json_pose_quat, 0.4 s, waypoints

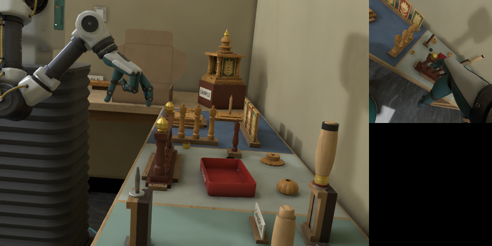R 380 -262 941, 0 0 -100, 100 0 0, 96, tips 15 -12 123, 24 105 124, 6 106 125, -10 40 67, -21 39 60. Base. Camera 568 -1234 1117, -2 97 -23, 100 4 7
{"arm": {"position": [0.380, -0.262, 0.941], "rotation": [0.000, -0.707, -0.707, 0.002], "gripper": 0.096, "thumb": [0.015, -0.012, 0.123], "index": [0.024, 0.105, 0.124], "middle": [0.006, 0.106, 0.125], "ring": [-0.010, 0.040, 0.067], "little": [-0.021, 0.039, 0.060]}, "base": [0.000, 0.000, 0.000]}

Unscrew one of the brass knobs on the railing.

{"arm": {"position": [0.378, -0.266, 0.941], "rotation": [0.001, -0.707, -0.707, 0.000], "index": [0.023, 0.106, 0.124], "ring": [-0.010, 0.040, 0.066]}, "base": [-0.001, -0.002, 0.000]}
